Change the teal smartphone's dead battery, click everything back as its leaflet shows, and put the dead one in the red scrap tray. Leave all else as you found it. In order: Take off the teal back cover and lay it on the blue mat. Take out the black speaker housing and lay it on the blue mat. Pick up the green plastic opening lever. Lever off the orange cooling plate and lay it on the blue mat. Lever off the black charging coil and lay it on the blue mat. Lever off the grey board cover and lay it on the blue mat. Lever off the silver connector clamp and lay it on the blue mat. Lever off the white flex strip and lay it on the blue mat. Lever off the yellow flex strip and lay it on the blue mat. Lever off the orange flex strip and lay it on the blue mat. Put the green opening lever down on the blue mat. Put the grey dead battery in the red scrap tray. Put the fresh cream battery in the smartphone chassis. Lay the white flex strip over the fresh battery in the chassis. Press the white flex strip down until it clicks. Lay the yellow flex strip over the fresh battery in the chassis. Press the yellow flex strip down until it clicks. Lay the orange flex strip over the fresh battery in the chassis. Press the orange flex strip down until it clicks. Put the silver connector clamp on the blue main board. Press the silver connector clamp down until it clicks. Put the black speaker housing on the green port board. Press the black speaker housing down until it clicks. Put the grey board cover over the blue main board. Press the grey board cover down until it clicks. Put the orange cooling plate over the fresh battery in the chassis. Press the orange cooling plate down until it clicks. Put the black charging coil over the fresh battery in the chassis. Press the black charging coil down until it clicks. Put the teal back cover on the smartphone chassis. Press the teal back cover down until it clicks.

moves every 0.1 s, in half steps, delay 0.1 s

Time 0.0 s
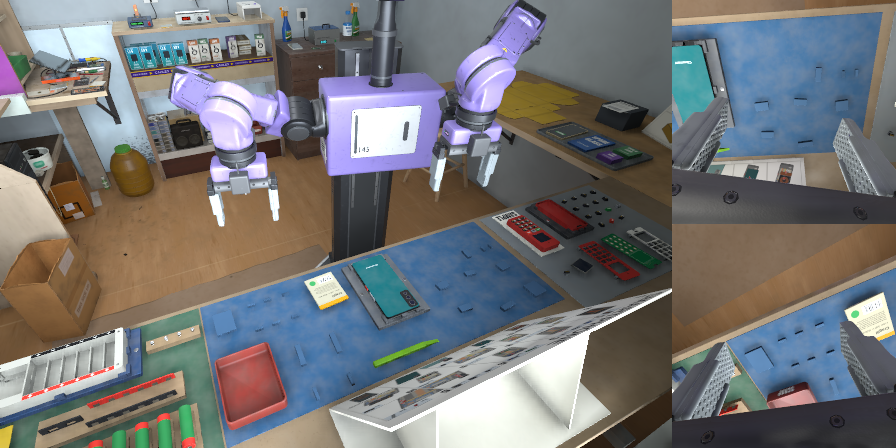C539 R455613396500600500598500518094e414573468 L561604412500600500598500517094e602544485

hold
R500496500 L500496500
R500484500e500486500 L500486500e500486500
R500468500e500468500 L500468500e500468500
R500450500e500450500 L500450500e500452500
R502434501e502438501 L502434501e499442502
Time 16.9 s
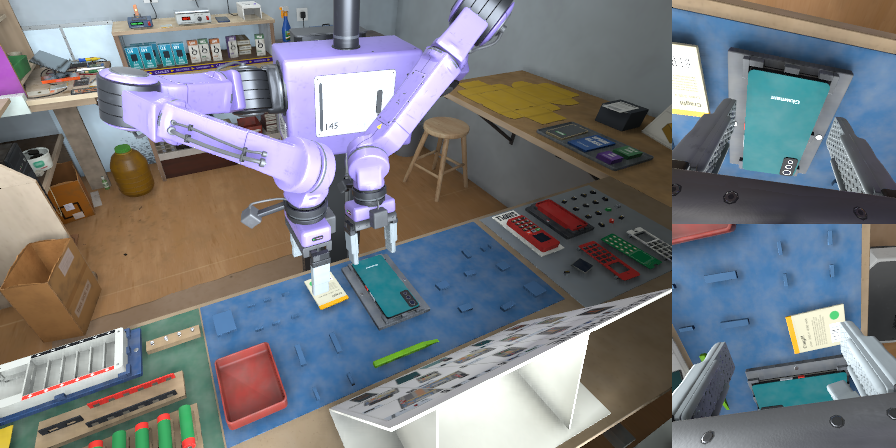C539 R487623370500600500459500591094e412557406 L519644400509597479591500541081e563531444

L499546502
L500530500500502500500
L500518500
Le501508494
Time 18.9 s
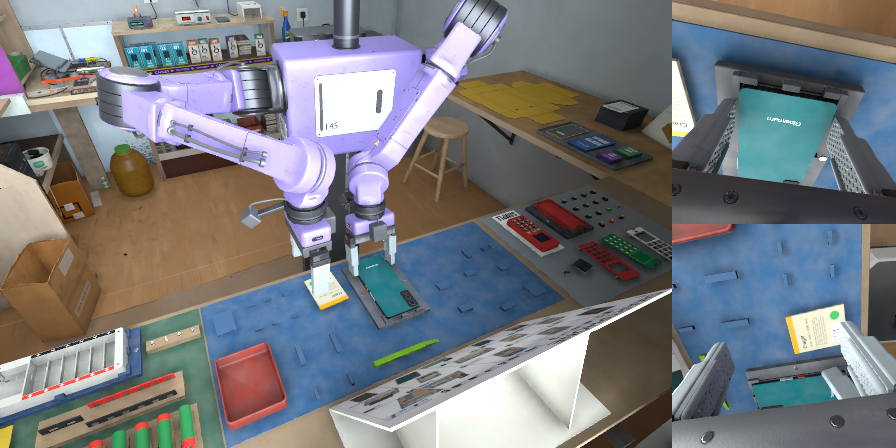C539 R487623370500600500459500591094e412557406 L519650399509597479591500540076e562534442

hold
L500500500
L500498500
L500494500
L500488500
L500484500
L500478500
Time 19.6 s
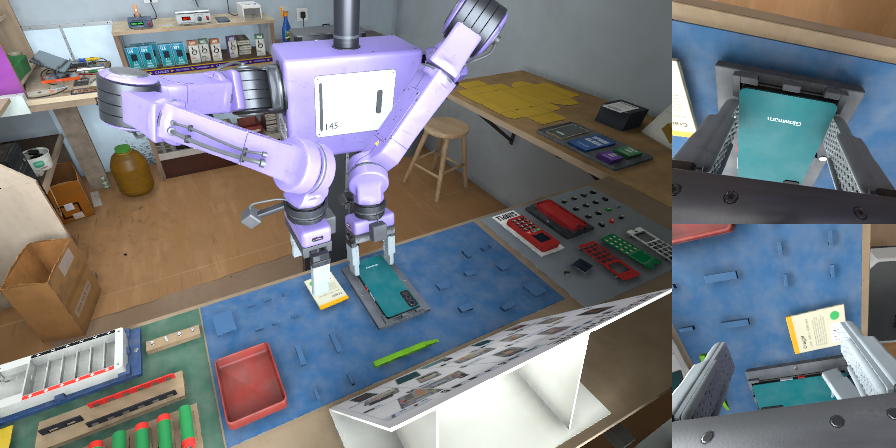C539 R487623370500600500459500591094e412557406 L519650399509597479591500541076e562534442

L501484503
L500488500
hold
L500496500
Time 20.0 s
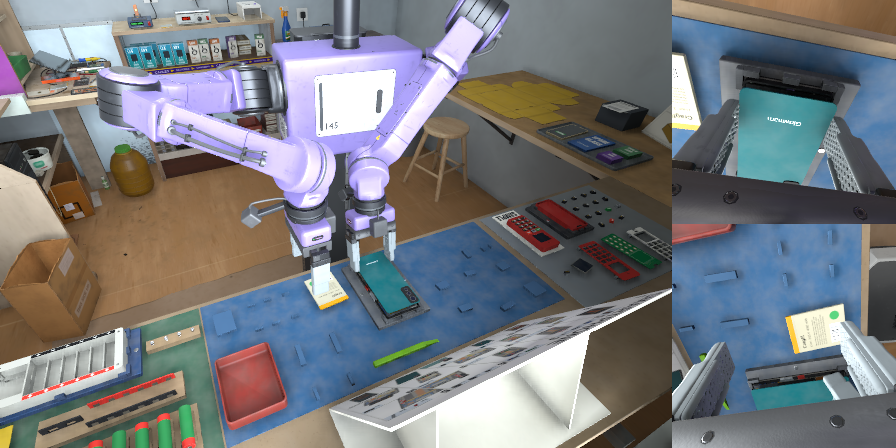C539 R487623370500600500459500591094e412557406 L519647399509597480591500540076e563533443

hold
hold
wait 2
L503492499
L510486499
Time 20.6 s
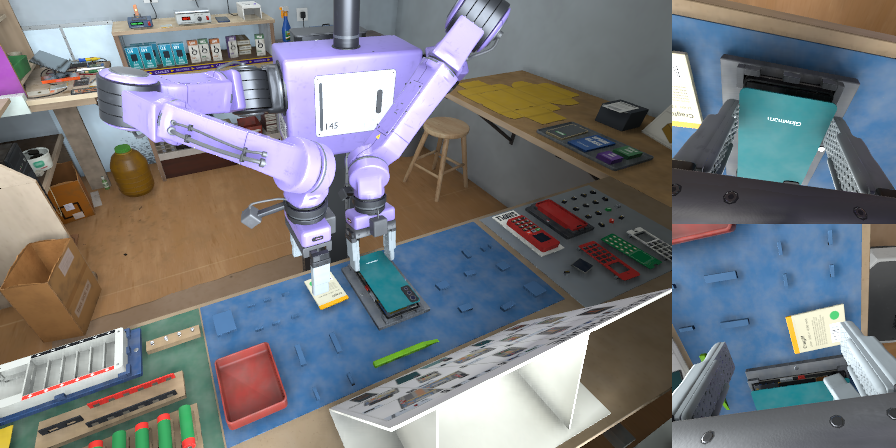C539 R487623370500600500459500591094e412557406 L519647399509597480591500541076e563533443

L533480496e533490508
L561480492e554488511
L592486487e573488513
L614494484e585492518
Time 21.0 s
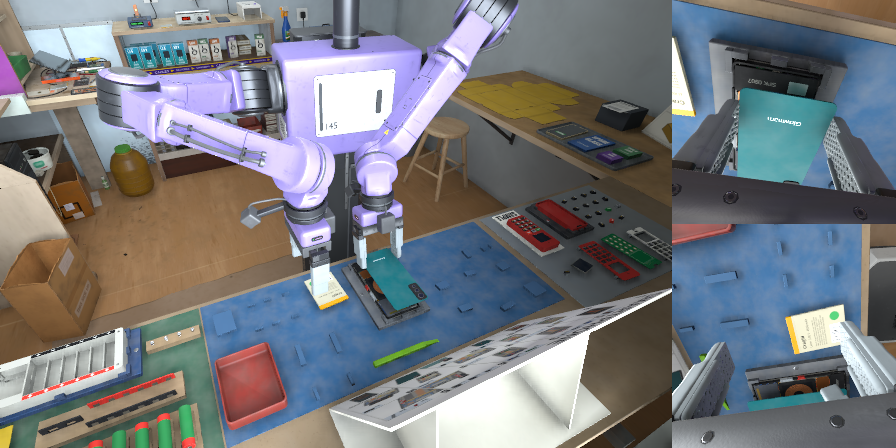C539 R486623370500600500459500591094e412557406 L524644399509597479591500540076e567531444

L629500483e590496521
L633504484e592502522
L623510485e584506520
L608518487e568512515
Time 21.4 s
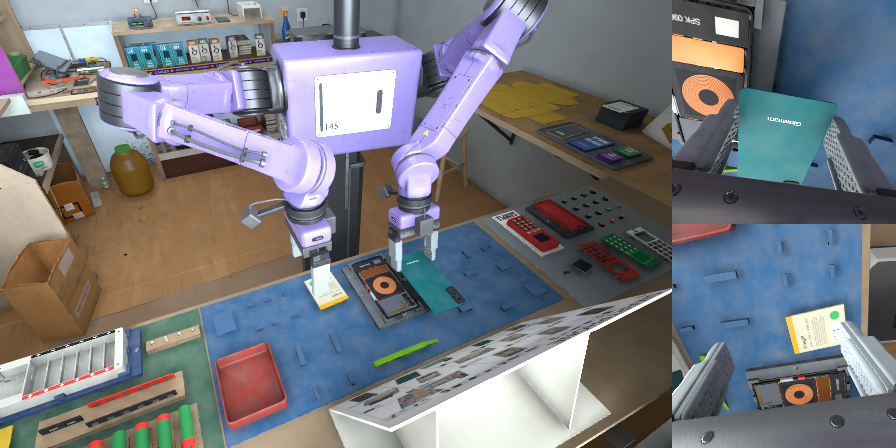C539 R487623370500600500459500591094e412557406 L543644396508598479591501540076e580530447

L578532490e543520502
L548542494
L524544495
L510540499
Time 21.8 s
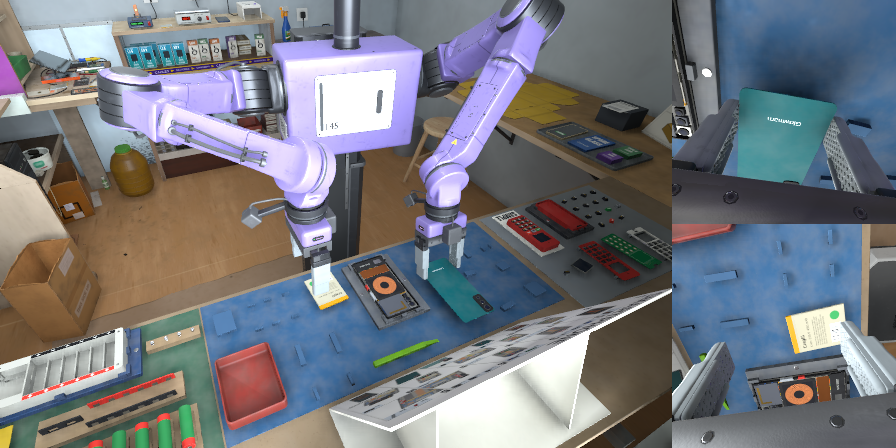C539 R487623370500600500459500591094e412557406 L556649394509598480591500541076e589534447

L504528500
L502518501500500500510
L500510500500500500509
hold
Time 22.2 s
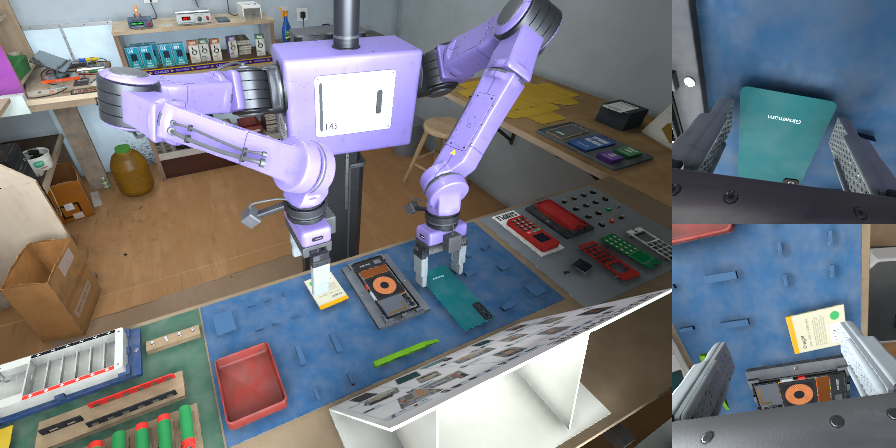C539 R487623370500600500459500591094e412557406 L556653394509598480591500540085e588535446

hold
hold
hold
L500496500
L500490500
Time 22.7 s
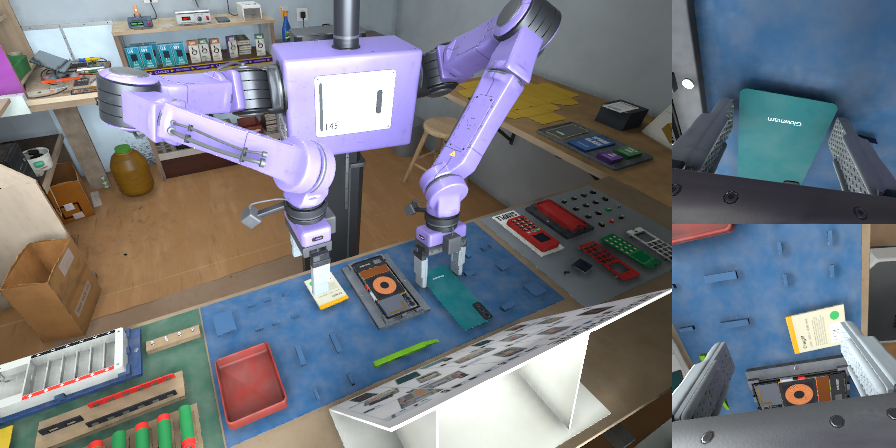C539 R487623370500600500459500591094e412557406 L556653394509598480591500540085e588536445

L500476500
L497464501
L484454504496500500500e500474519
L464452506494500499500
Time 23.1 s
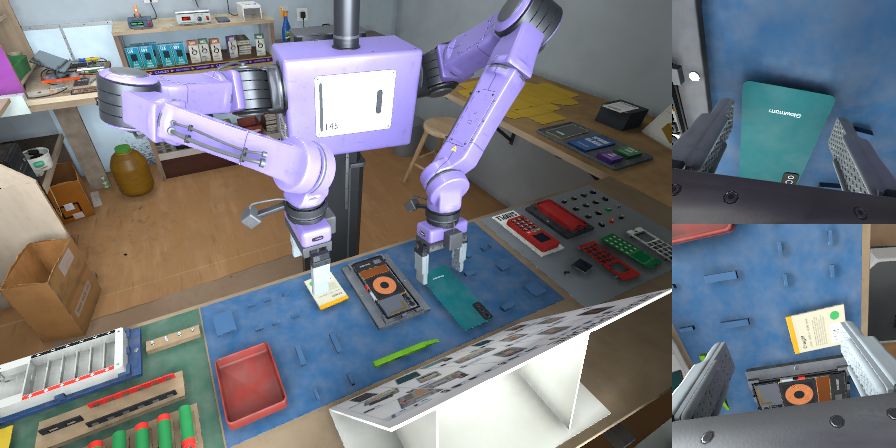C539 R487623370500600500459500591094e412557406 L556649394509597479591500541085e588533448

L433462511490500497500
L404476513487500495497
L383488517484500493500e376472494
L373496518482500491500e363480495
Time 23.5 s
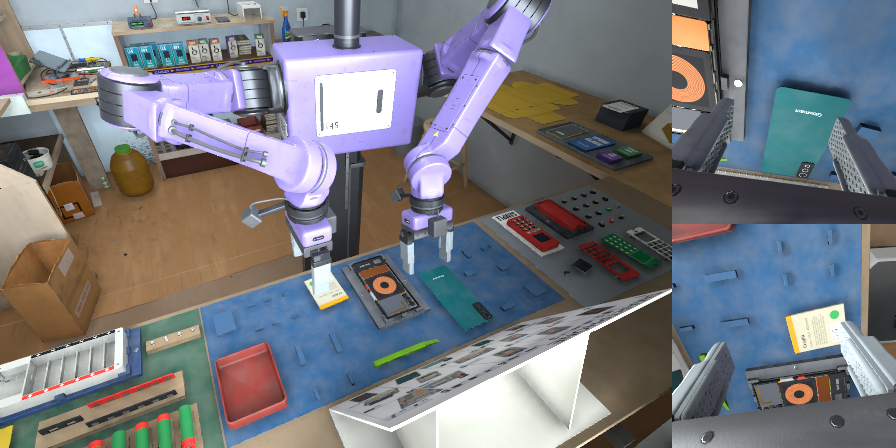C539 R487623370500600500459500591094e412557406 L546644395511596474591501541082e582529448

L373500518480500490500e366492499
L378502518482500491500e392508494
L400502515485500494500e433518488
L426500512489500496500e468522483
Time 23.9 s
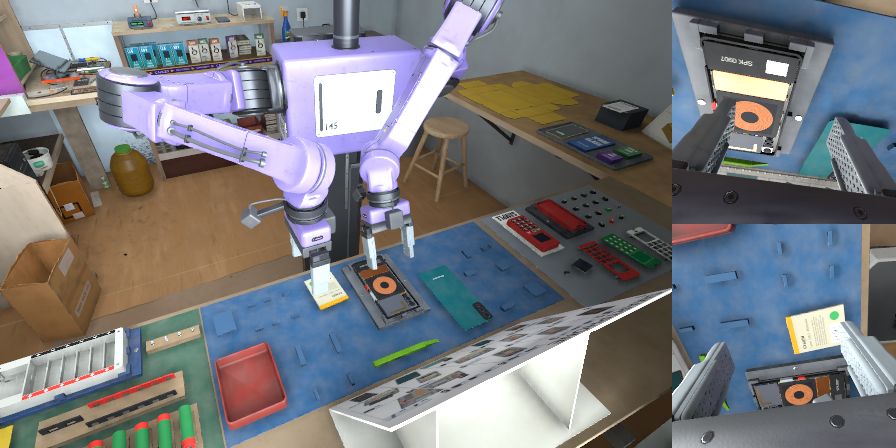C539 R486623370500600500459500591094e412557406 L525644398516592464591499541082e559528447

L455500506e488518486
hold
hold
hold
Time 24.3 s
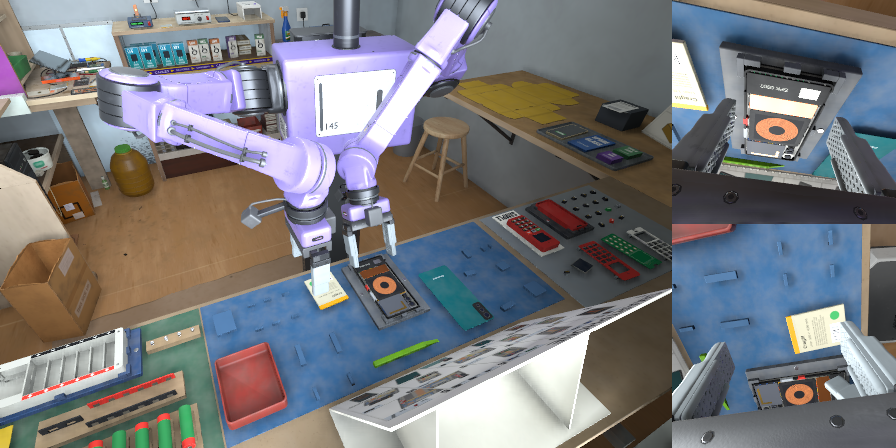C539 R487623370500600500459500591094e412557406 L519644399517591462591500541082e557530445

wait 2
L500506500e503506495
L500514500e507514488
L500524500e509522482
L502528501e510528480
